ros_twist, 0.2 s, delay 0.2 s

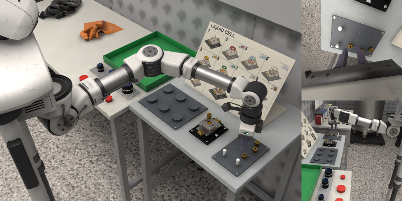R 812 -229 77, 0 0 -100, 72 70 0, 27. Base. Camera 188 -878 1006, 30 70 -64, 91 -42 -4

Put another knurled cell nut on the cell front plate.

twist: {linear: {x: -0.002, y: -0.004, z: -0.007}, angular: {x: 0.00, y: 0.00, z: 0.00}}
gripper: {position: 0.027}
cmd_vel: {linear: {x: 0.000, y: 0.000}, angular: {z: 0.00}}
